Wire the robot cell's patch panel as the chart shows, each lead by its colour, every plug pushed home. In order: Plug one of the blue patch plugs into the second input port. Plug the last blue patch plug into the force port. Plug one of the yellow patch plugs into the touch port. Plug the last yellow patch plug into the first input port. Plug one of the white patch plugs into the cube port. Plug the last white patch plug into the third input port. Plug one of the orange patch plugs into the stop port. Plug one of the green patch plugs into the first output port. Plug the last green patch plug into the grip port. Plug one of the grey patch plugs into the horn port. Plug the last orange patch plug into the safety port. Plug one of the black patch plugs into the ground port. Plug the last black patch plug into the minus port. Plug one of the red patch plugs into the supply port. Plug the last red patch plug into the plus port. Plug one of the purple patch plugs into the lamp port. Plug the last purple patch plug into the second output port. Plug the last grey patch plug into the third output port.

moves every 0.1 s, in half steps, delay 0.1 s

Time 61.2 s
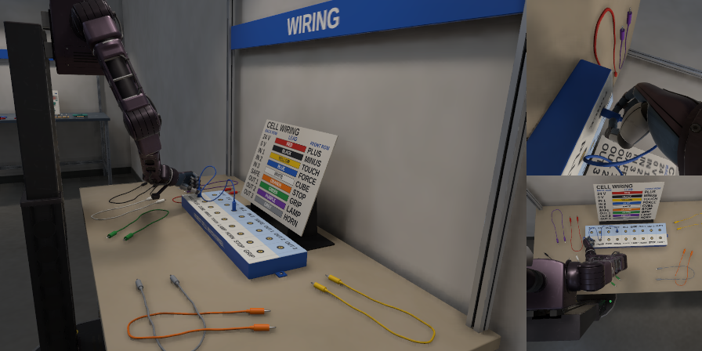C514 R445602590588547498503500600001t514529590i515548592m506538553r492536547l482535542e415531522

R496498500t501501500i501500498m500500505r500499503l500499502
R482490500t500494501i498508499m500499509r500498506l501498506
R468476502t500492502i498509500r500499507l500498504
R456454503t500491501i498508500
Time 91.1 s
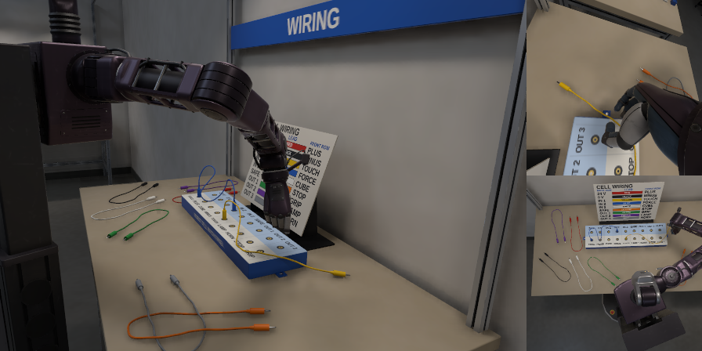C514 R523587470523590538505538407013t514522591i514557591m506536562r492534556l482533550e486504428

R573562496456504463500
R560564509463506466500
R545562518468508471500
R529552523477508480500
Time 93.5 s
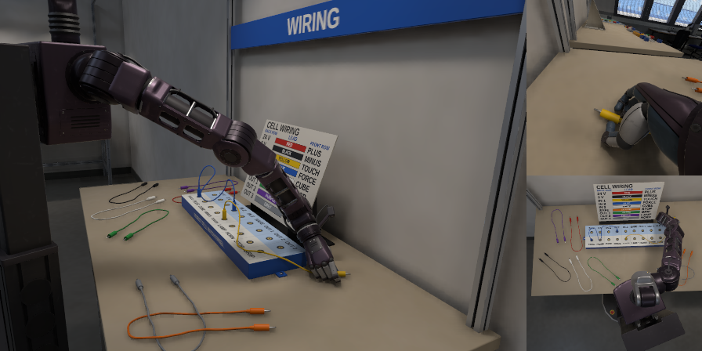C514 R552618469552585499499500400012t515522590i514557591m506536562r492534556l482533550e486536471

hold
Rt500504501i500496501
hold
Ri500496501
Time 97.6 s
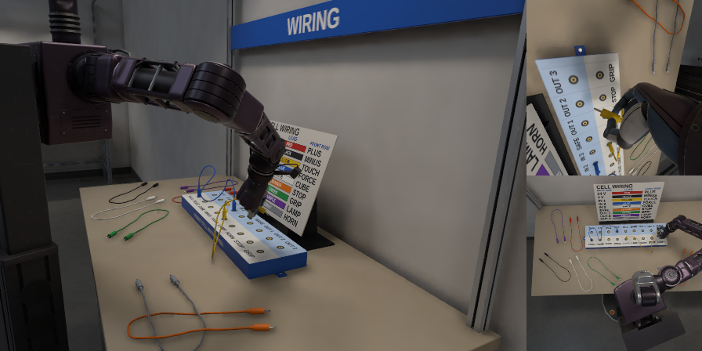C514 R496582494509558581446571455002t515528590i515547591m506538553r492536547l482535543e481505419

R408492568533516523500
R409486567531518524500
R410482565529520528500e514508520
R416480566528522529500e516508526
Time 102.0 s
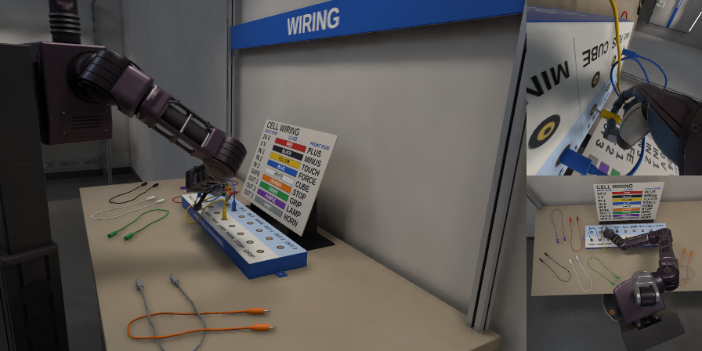C514 R473599571578547542453500588003t514527590i517547591m506538552r492536547l481536543e478545480

Rt503513494i501489493
Rt503514493i501487492
Rt504516492i503486491
Rt505518490i504485489
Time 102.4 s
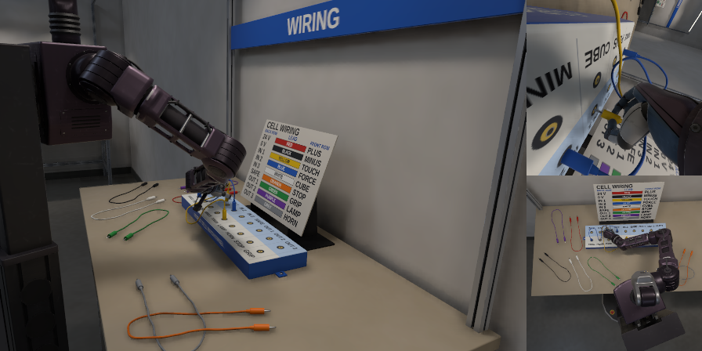C514 R473599571578547542452500588003t514528590i516547591m506538552r492536547l481536543e478545480

Ri503484488
hold
hold
R496494500
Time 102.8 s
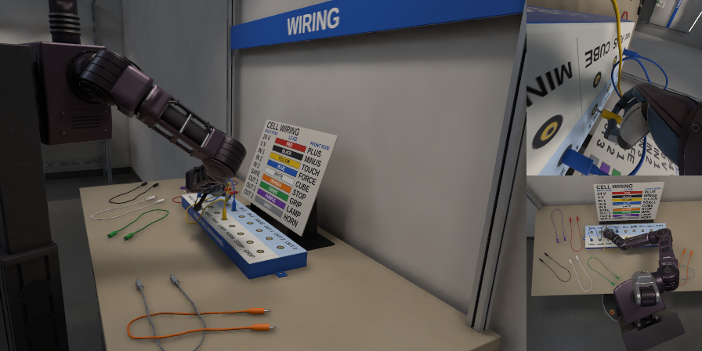C514 R473599571578547542452500588002t514528590i516547591m506538552r492536547l481536543e478545480

R496486500
R497486501
Rt502514493i502487492
Rt501509496i501492495l500500499
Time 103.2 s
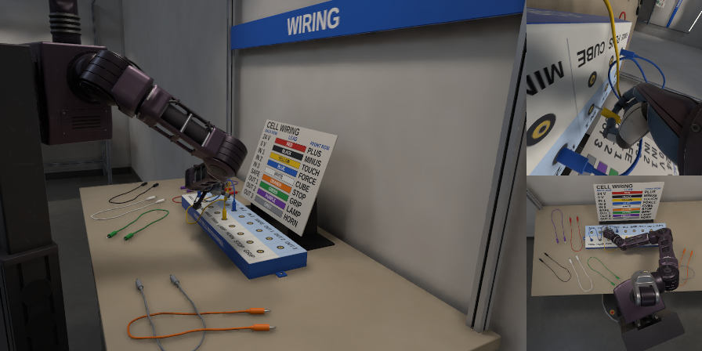C514 R472597571578547542452500588002t516528590i516547591m506538552r492536547l481536543e479545480

Rt501508497i501492496
hold
hold
R504500500
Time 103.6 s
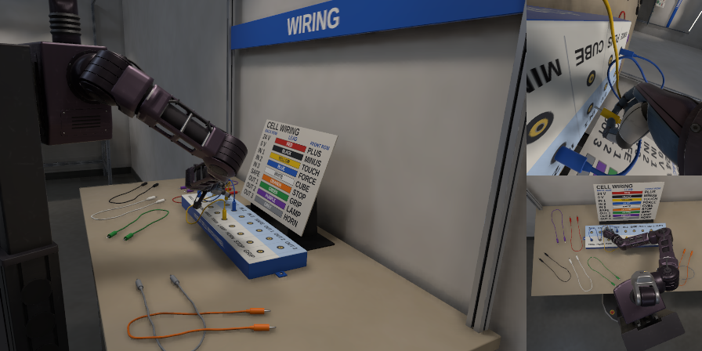C514 R472597571578547542452500588003t516528590i515547591m506538552r492536546l481536542e479545480

R512502499
R511504501
hold
R497504501
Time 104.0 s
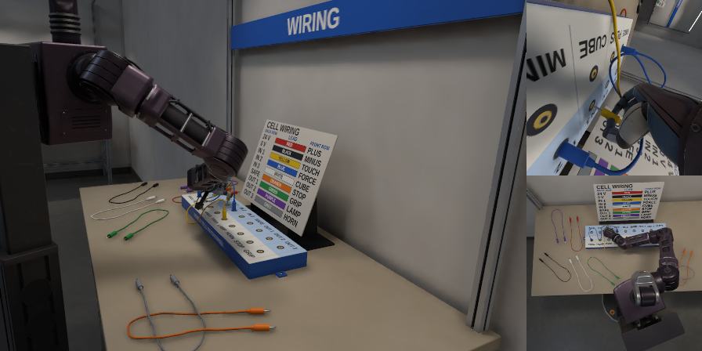C514 R474598571578547542453500588003t516527590i515547591m506538552r492536546l481536542e479544480

R497504501
R497506501
R498506499
R498506499
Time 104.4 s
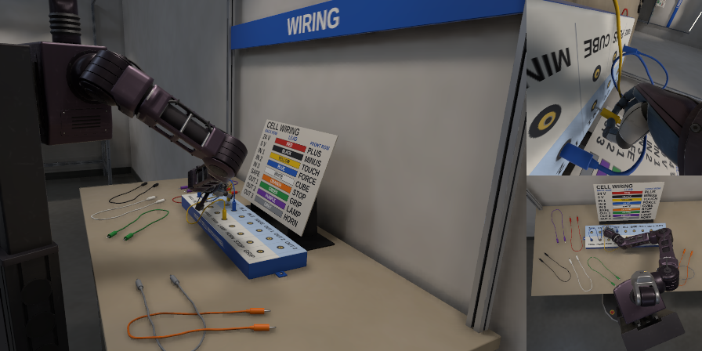C514 R474599571578547542452500588003t516527590i515547591m506538552r492536546l481536542e479545480

R498504499e500498504
hold
R497502501t500509496i502491495l501499501
Rt500511494i502489493
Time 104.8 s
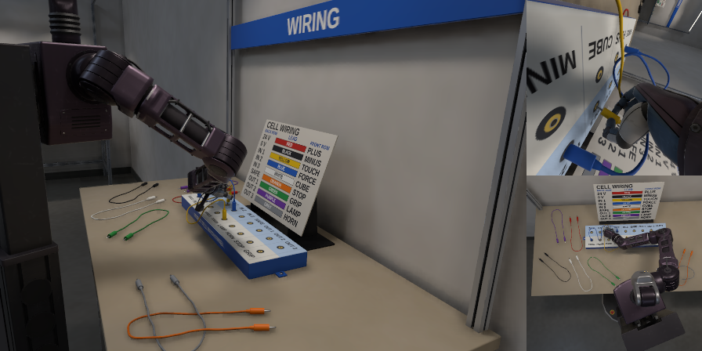C514 R474599571578547542453500588003t516528590i515547591m506538552r492536546l481536542e479545480

Rt501513493i503488492
Rt501514492i502486490
Rt502516492i503484489
Rt502518490i504483488
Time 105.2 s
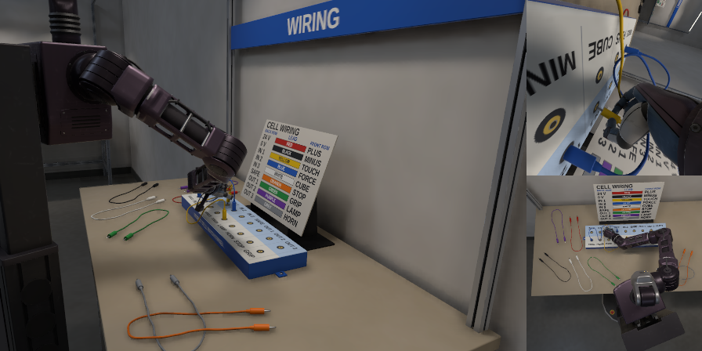C514 R474599571578547542453500588002t515528590i515547591m506538552r492536547l482535543e479545480

hold
Rt502517490
R496502500
R490504497
R488508496
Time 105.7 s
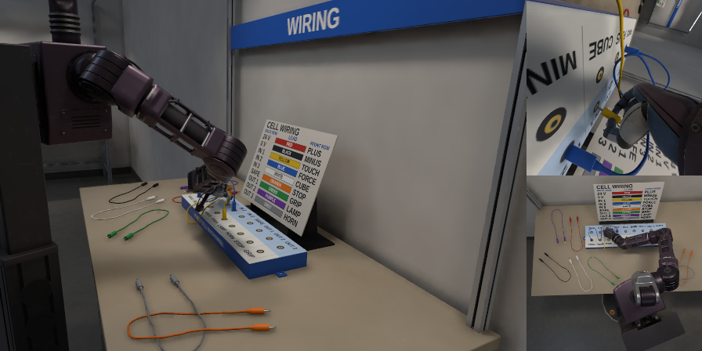C514 R474599571578547542453500588002t515528590i515547591m506538552r492536547l482535543e479545480

R490514497
R494516499
R494518499
R496520498
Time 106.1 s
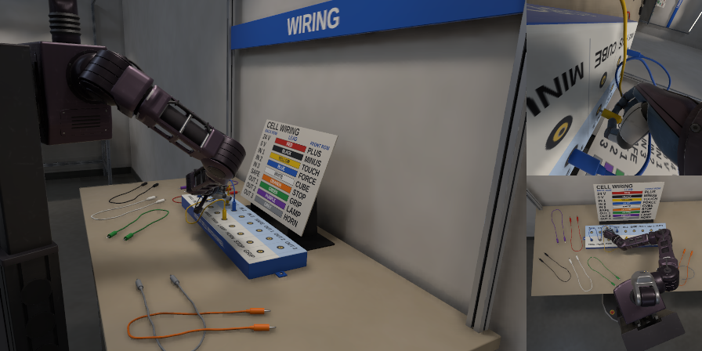C514 R473601570578546542453500588002t514528590i515548592m506538552r492536547l482535543e478546480

R498524499
R500522500
hold
hold
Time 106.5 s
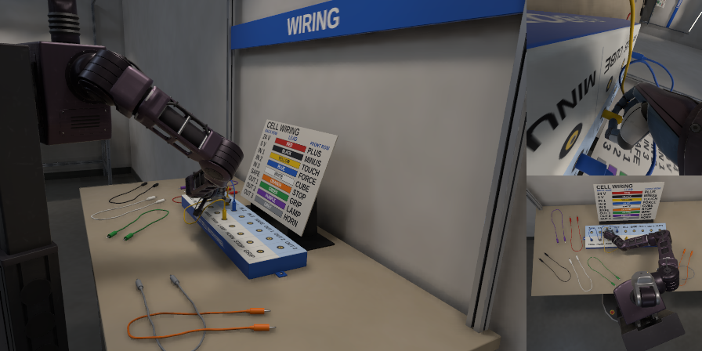C514 R473603570578546542453500588002t513528589i515547591m506538552r492536547l482535543e477547480

hold
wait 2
R498504499
R498494499
R498492499
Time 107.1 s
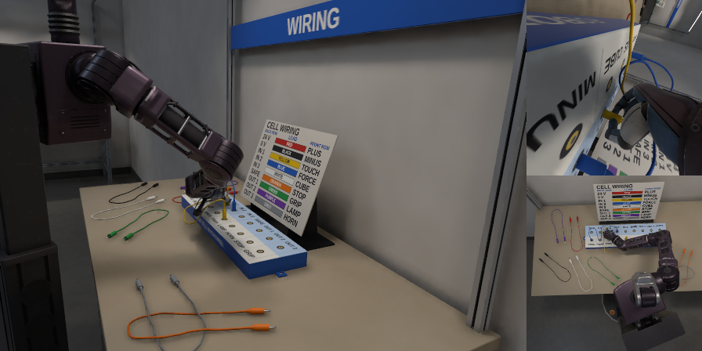C514 R473602570578547542453500588002t513528590i515547592m506538552r492536547l482535543e477547480

R498492499t503513494i503486491
Rt500505498i501495497
R495494497t498499500i500501500
R484486492t498497500i499503500
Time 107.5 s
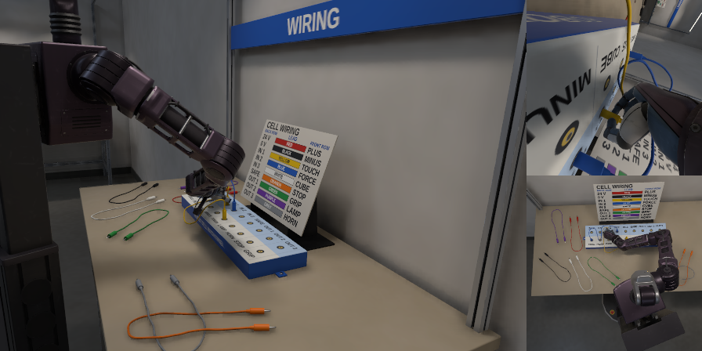C514 R473602570578547542453500588003t515527590i515548592m506538552r492536547l482535543e477547480

R471474486t498495500i499505500
R462454481t499492500i499509499m500499504r500499503l500500502e512484493
R461440481t500496500i499507500m500498506l500499503e518478495
R464426482t501499500m500499506r500498506l501498505e520474496
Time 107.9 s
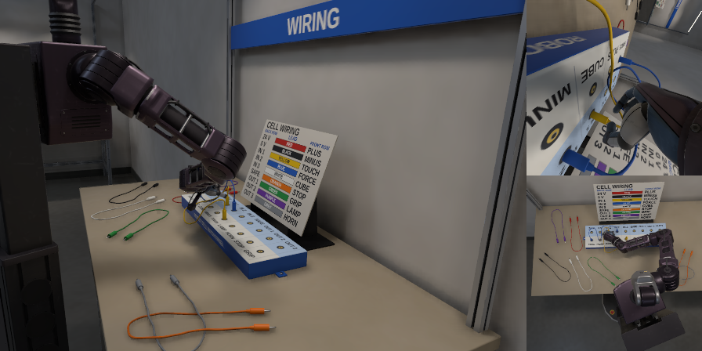C514 R467594567578547542452500588014t513521590i514556591m506537555r492535549l482534544e479544478

R468426484m500500505r500499503l500499503e517476497
R480448490m499500505l500500503
Rr500500502l500500501
R496496500l501499502
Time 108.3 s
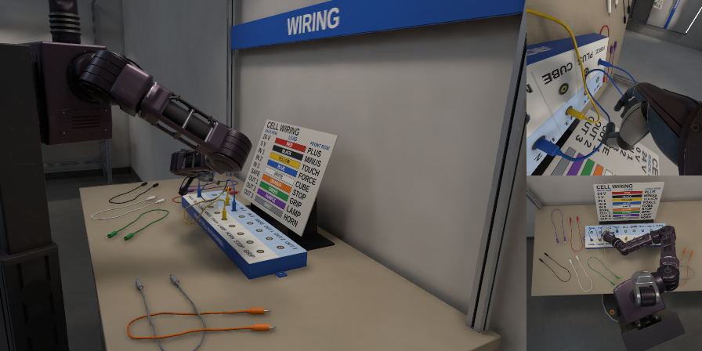C514 R463584564578547542452500588013t514522590i514557592m505536562r492534552l482533548e482541478

hold
Rr500500502l500500501
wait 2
B499502499
B498507497
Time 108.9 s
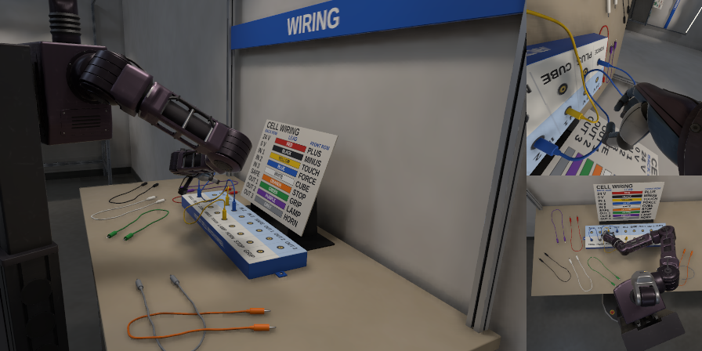C514 R463584565578547542453500588012t514522590i514557592m505536562r492534555l482533550e482541478

B495516493
B492526488
B489535484
B487542481
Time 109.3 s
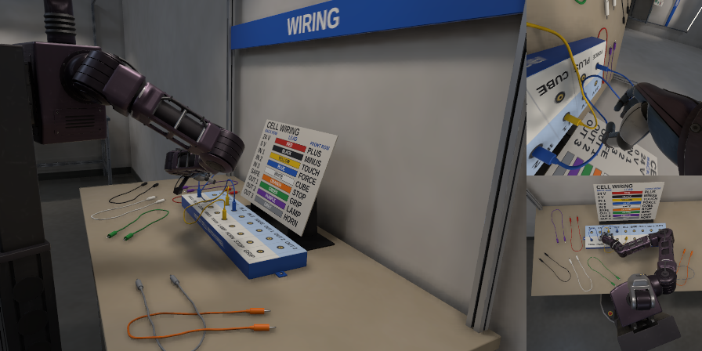C514 R457584566579547540455500589012t514522590i514557592m505536562r492534555l482533550e473541479

B485550477
B484556474
B482561472
B481565471
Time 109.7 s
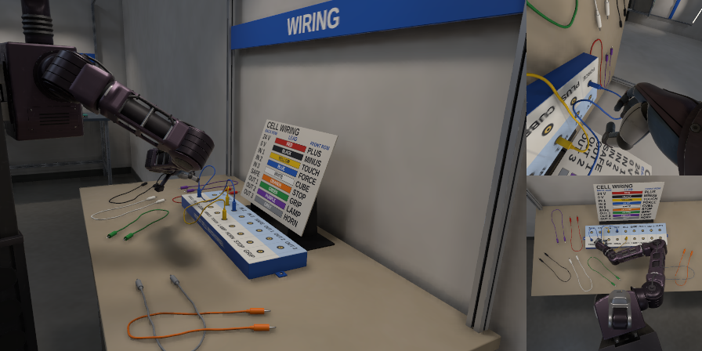C514 R442584570582547534462500592012t514522590i514557592m505536562r492534555l482533550e452541483

B480568469
B480571468
B480571468
B480572467
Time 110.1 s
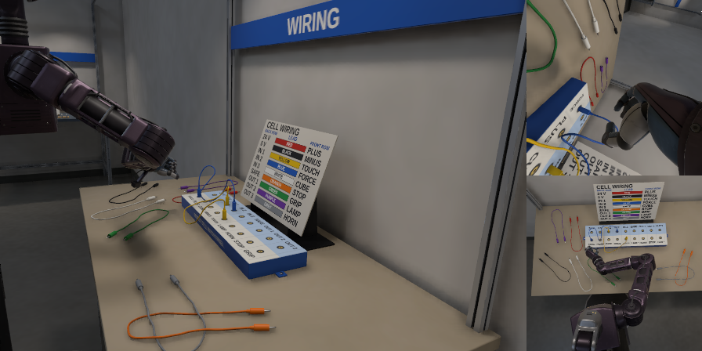C514 R423584578584547526470500595012t514522590i514557592m505536562r492534555l482533550e426541489

B480569468
B481566470
B481563471
B483558474
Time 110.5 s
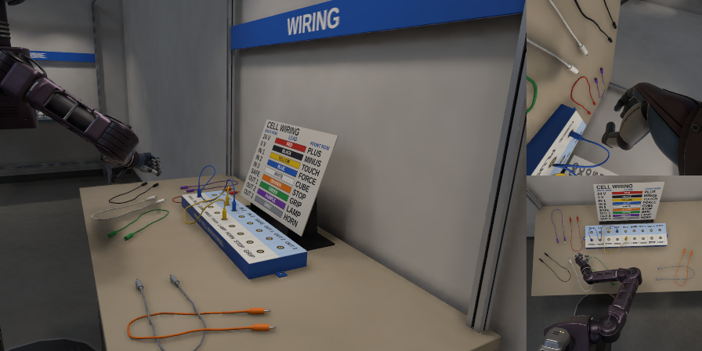C514 R406584586586547519479500598012t514522590i514557592m505536562r492534555l482533550e401541498

B485551477
B487545480
B489537483
B491529487
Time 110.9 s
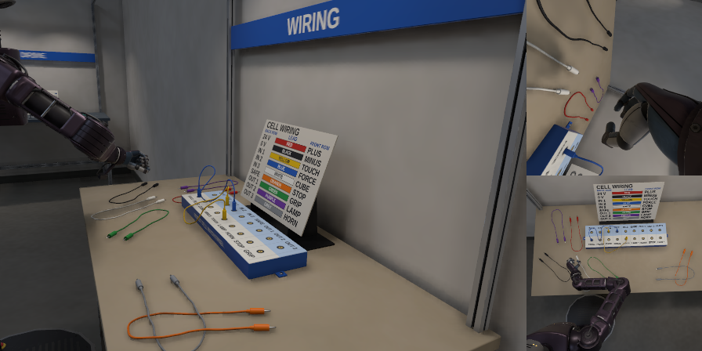C514 R395584593587547514485500599012t514522590i514557592m505536562r492534555l482533550e384541505

B494519491
B496511495
hold
hold
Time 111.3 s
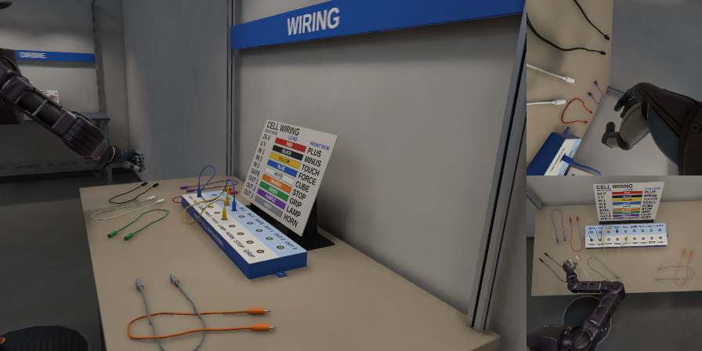C514 R392584595588547512486500599012t514522590i514557592m505536562r492534555l482533550e380541507

hold
hold
hold
R501486503507500517500
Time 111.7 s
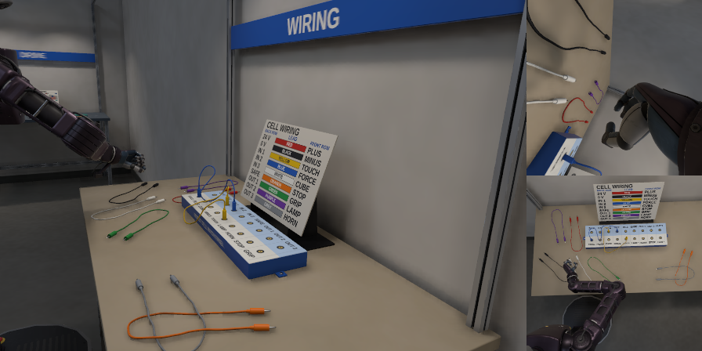C514 R392584595587547512486500599012t514522590i514557592m505536562r492534555l482533550e380541507

R505476503515502532500
R510468503523504549500
R512472504524506554500i500499500
R512476504527508558500
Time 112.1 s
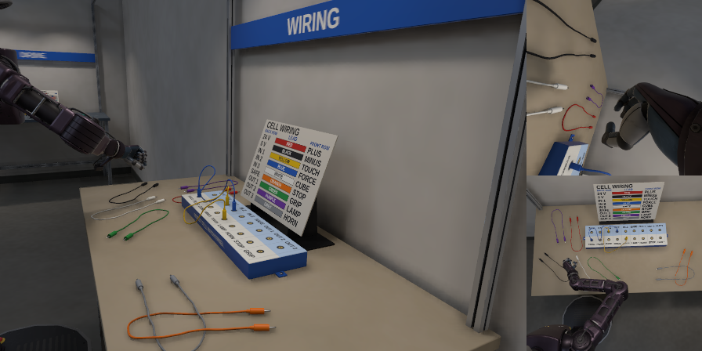C514 R393580596572567517490485598012t514522590i514557592m505536562r492534555l482533550e381537502

R511482505530508557500
R510488503533508556500
R511492501535510555500
R509496500538510554500
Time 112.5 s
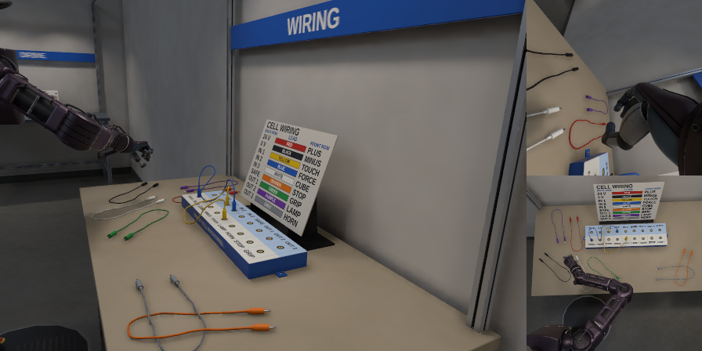C514 R395578596545584530506464593012t514522590i514557592m505536562r492534555l482533550e381535496

R508498502540510551500
R505502498541512547500
R504504497543514544500
R500506496546520538500
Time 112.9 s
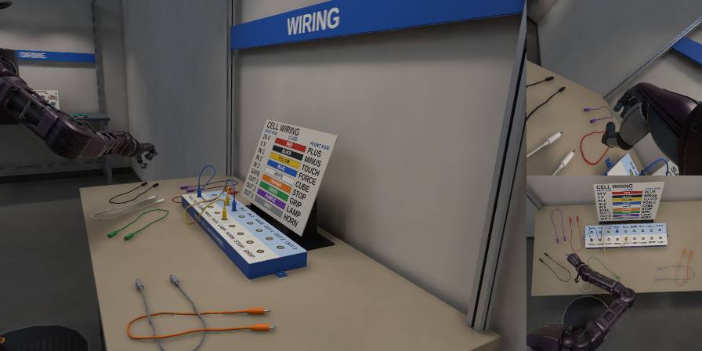C514 R395578597520584550528446579012t514522590i514557592m505536562r492534555l482533550e375542491

R496504494543526530500
R491502491537538525500e399596493
R490498488527550518500e391594504
R488494488516558517500
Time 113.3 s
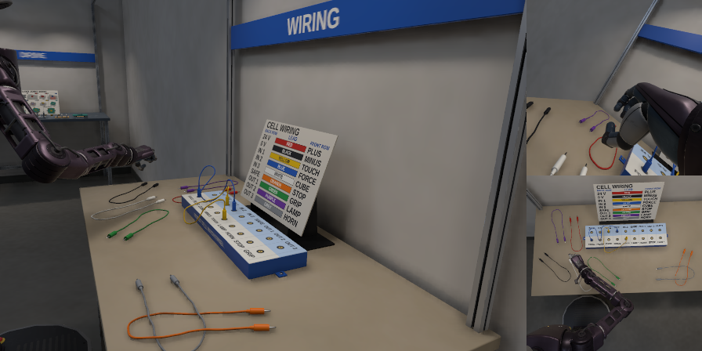C514 R395578596518573566553436556012t514522590i514557592m505536562r492534555l482533550e358558489

R490494488509562518500
R495494491506560523500
R501498494506558528500
R506502496511556532500
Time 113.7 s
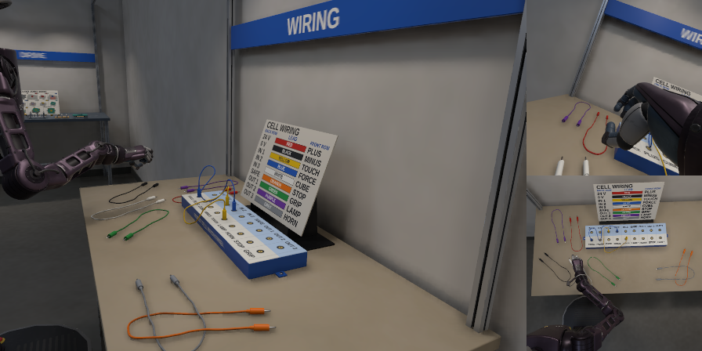C514 R394577593531573560578444527012t514522590i514557592m505536562r492534555l482533550e342570497

R511510501515554534500
R512520504521554535500e445528575
R511532505521552535500e467516566
R508546506521554535500e485508557
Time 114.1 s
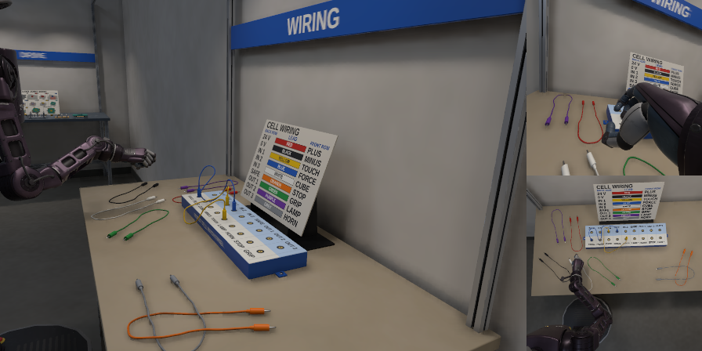C514 R397581593535574558593463491012t514522590i514557592m505536562r492534555l482533550e332576510

R505558507517554533500e482506563
R498570508510554534500e471506573
R491574509504548533500
R486572506497540532500
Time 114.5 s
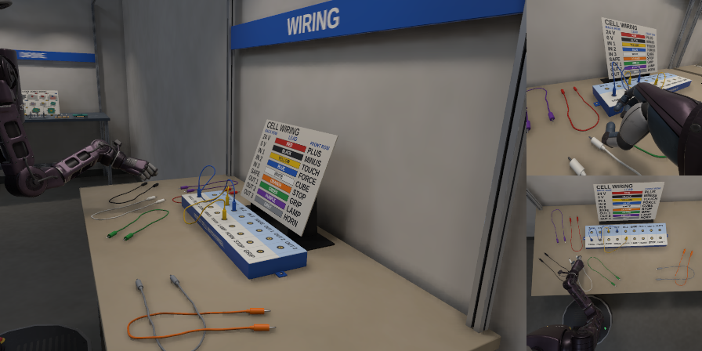C514 R397593594537577552589486457012t514522590i514557592m505536562r492534555l482533550e327577522

R487566505495532529500e493494550
R487554503493524523500e514492531
R490544502493518519500e524492519
R493526501496510513500e515496510
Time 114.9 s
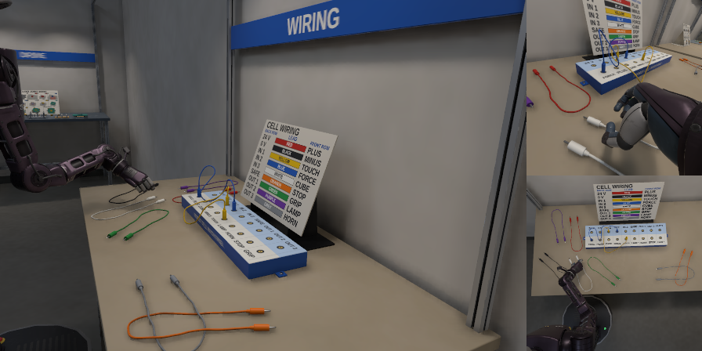C514 R395605594532584543582498442012t514522590i514557592m505536562r492534555l482533550e328576529

Re508498506
R497500501
hold
hold
hold
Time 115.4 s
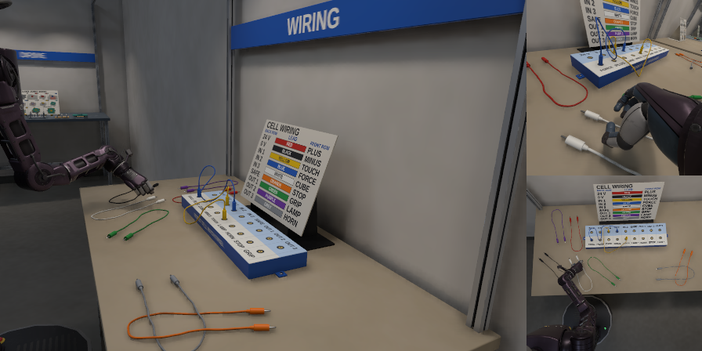C514 R394606594530586542581500441012t514522590i514557592m505536562r492534555l482533550e328575530

R516514512e520494510
R533530523e538488519
R542540527e548484524
R537542525e542484523
R525538517e533486519
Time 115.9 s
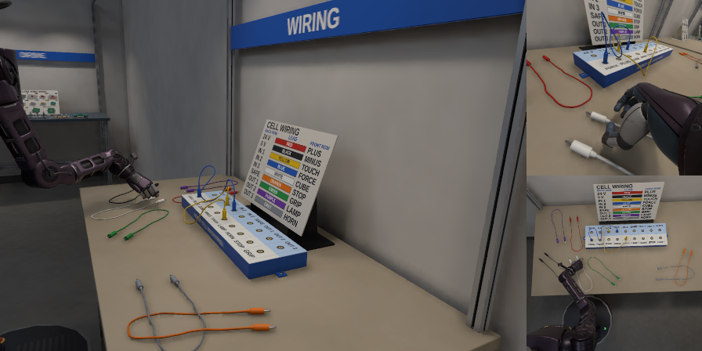C514 R400612598530586542581500441012t514522590i514557592m505536562r492534555l482533550e336573534

R514534512e523488516
R507526508e517492511
R504522506e513494506
Re509496504
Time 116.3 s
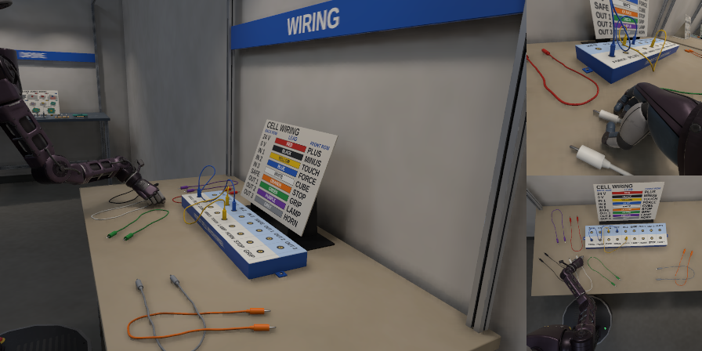C514 R403618600530586542581500441012t514522590i514557592m505536562r492534555l482533550e339571536

R497508501498500499500
R497506501t500500501m501501501
Ri500501500
hold
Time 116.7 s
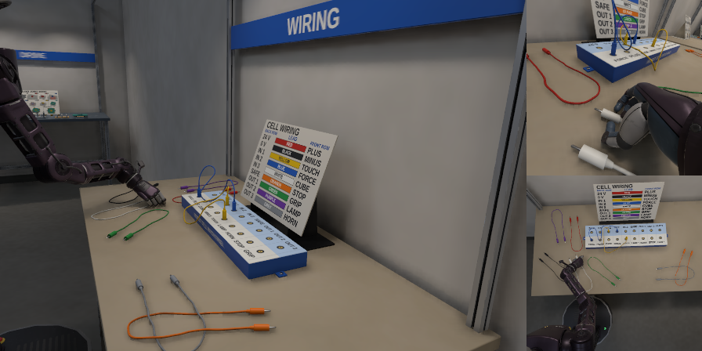C514 R403618600531586541581499441012t515522590i514556591m505536562r492534555l482533550e340570536

Rt500504501i500496501
hold
R500506500m499500500
Rt499503500i500495500
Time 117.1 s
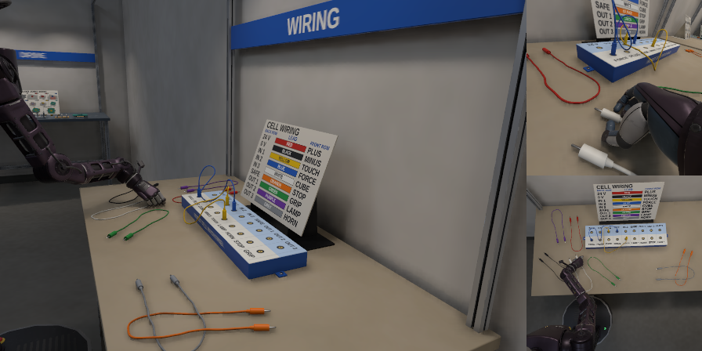C514 R403618600531586541581499441008t515525591i515553592m506537563r492534555l482533550e340570536

Ri500495500
Rt499499500i501495500
Rt499497500i501495500
Rt500503498i501497498
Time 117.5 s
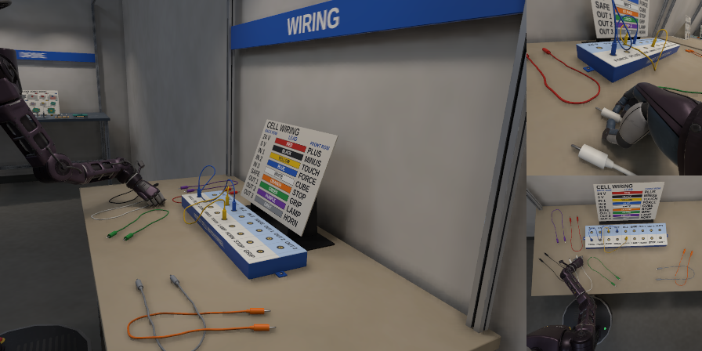C514 R403618600531586541581499441005t515526590i515549592m505537562r492534555l482533550e340570536

R497496501t500511495i501491494m500500497r500500498l501500498
R497482501t501518492i503486490
R499462502t501517492i503486491r500500498
R498448499t501511496i502490495m500500497r500500498l501500498
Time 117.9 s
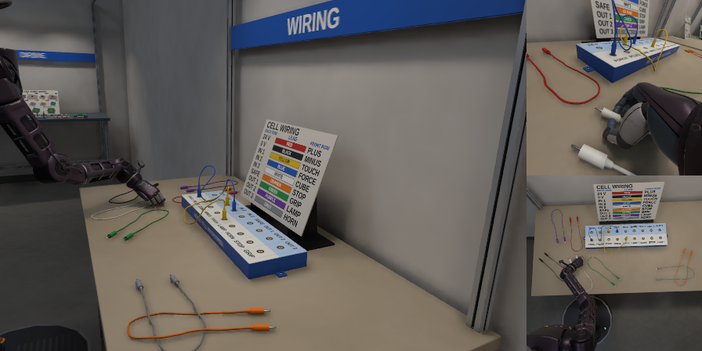C514 R403617600531586541581499441002t515528589i516547590m505537560r492534553l482533548e340571536

R497444501t500506497i501493497r500500498
R497450501t501507497i501492496m500500497r500500498l500500498
R499468502t501510495i502490494m500500497r500500498l500500498e508500497
R499484502t501507497i501493496r500500498
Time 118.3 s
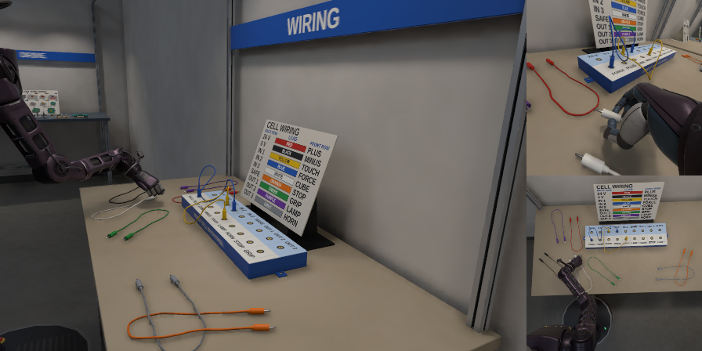C514 R403607600531586541581499441002t514527590i515548591m505537557r492534551l482533546e340571535

Rm500500498r500500498l500501498
Rm500500498r500500498
Rr500501498
R503492499499498497500
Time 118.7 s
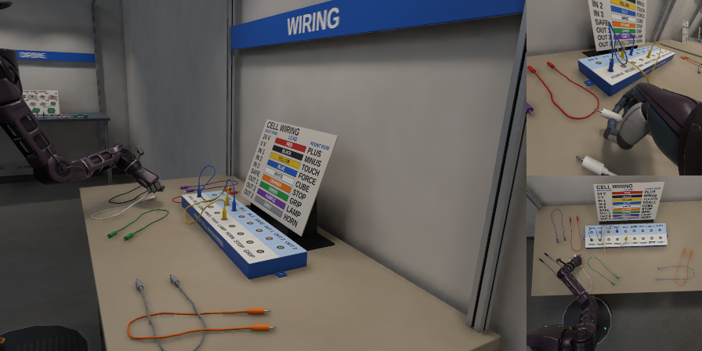C514 R403606600531586541581499441003t515527590i515548591m505537554r492534549l482534544e341571535

R512466493499488488500
R526438484495476479500
R534422477493466474500
R539422475488462474500t501509496i502492495m500501499r499501499l500501499e548488434
